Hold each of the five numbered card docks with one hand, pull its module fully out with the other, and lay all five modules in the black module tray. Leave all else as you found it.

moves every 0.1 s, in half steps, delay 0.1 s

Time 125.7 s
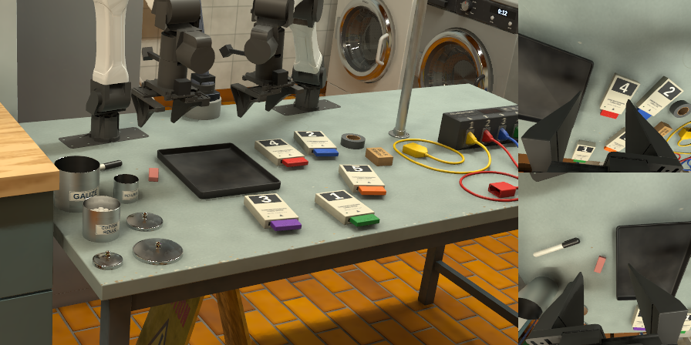C522 R460649673499600502580499560075 L508649708499600501581500559075

hold
L502502502496502497500
L504502503489506492500
L509506508483510484500
L510506512476514477500
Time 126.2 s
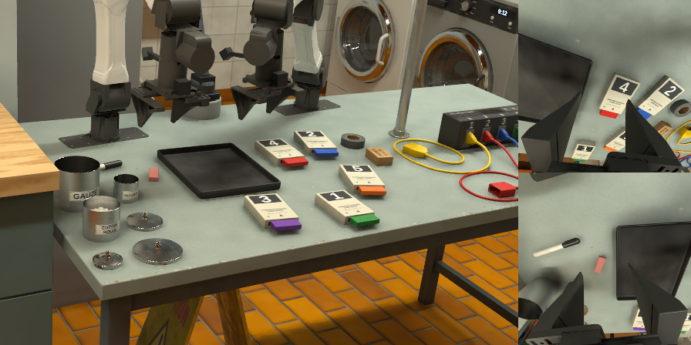C522 R461649673499600502580499560075 L509651709503600498581499558075

L511506515471516474500
L511506515469518473500
L513510515469516473500
L514512513471516472500
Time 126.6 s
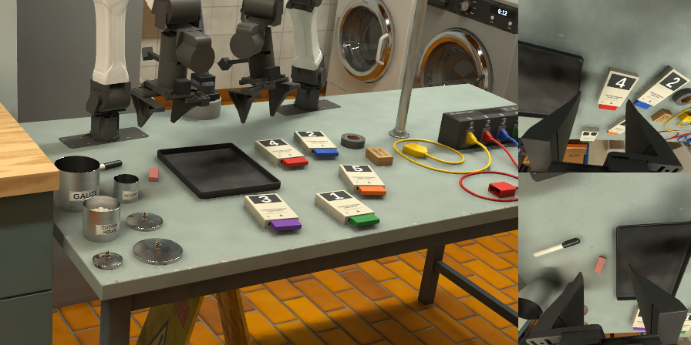C522 R460649673499600502580499560075 L511653711518597481586494551075

L514512513473516472500
L514512511473516472500
L516512511476514477500
L516514509481510484500
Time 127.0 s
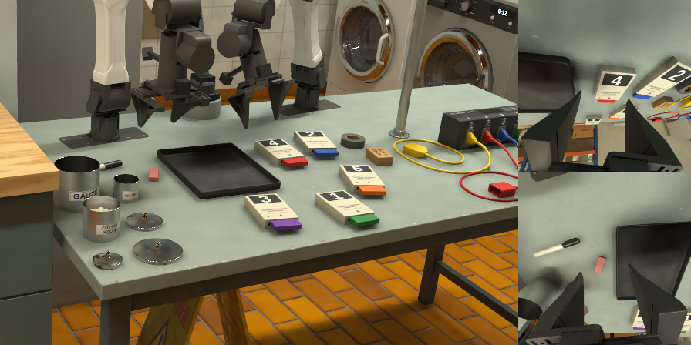C522 R460649673499600502580499560075 L514658714533587463589486544075

L517514506487506491500
L518512502
L514506501496502497500
hold
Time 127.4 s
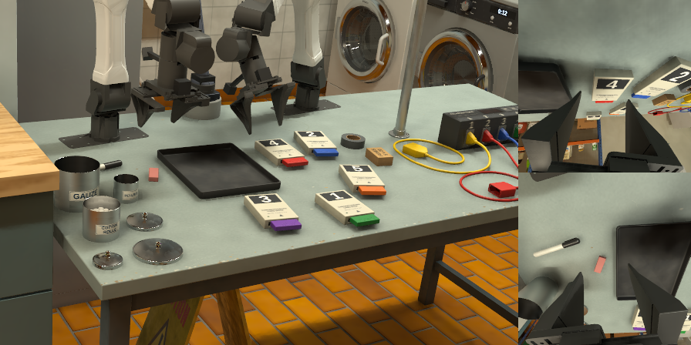C522 R460649673499600502580499560075 L516661715535584458589484543075

hold
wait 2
R510496502497492493500 L513500498496498499500
R520492504496482489500 L515506499
R527490508495470485500 L518512504498498502500
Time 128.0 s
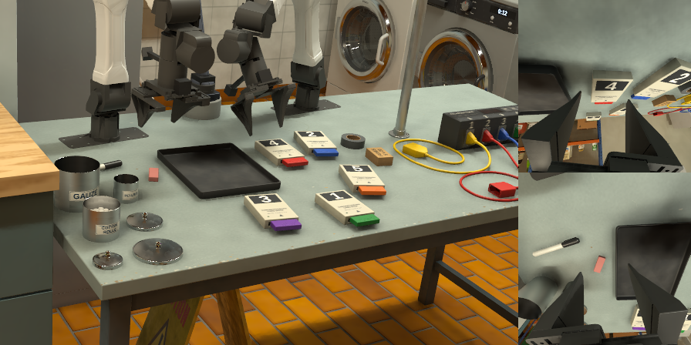C522 R462649673502600501577498564075 L517662715535584459589484543075

R532490513495462483500 L515516505
R534488515498458481500 L517518506
R534488515498458481497 L515520505
R534490515498458481500 L515520505
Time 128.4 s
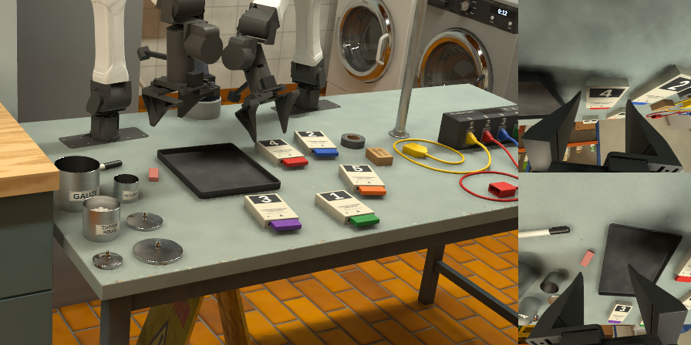C522 R466647675510599502562493578073 L520666716535584459588485544075

R536490515496458481500 L513518505497502505500
R536486514496458481500 L510516502491502514500
R538484514496460479500 L508512502487502522500
R538482512496460479500 L505508503487502524500
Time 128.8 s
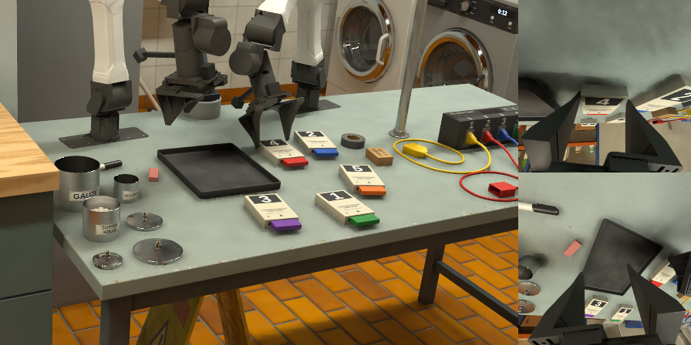C522 R472646678519598504539488591072 L521670716530584455589491544075

R540480512494458478500 L502506502490502520480
R540480514494458478500 L502502502493502513500
R540480514496458479500
R540482514496458479500
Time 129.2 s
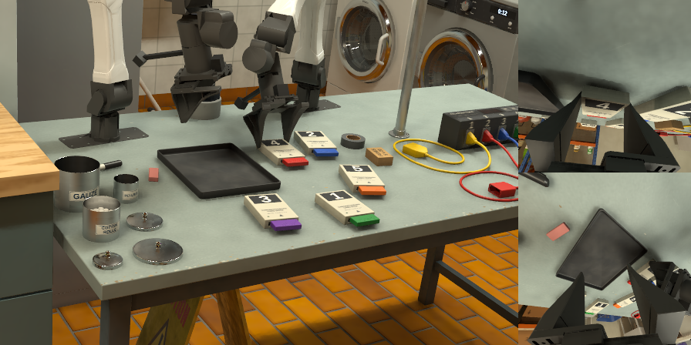C522 R478644681528596509513487598072 L521670716521584450590504544070

R540482512496458479500 L502502502500500502500
R540490514498458481500
R540494514499460484500 L504496501
R540496514499458484500 L505474495496500501500
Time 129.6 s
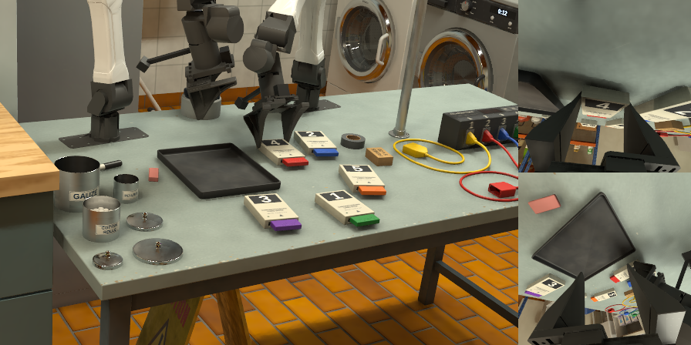C522 R484643684534592516487488598072 L521670716521584450590504544070

R538494516499458484500 L504448489494500499500
R533490519499458484500 L499428485492504500500
R530490521501460484500 L492420478489512504500
R529490520501460484500 L488432477487526505500
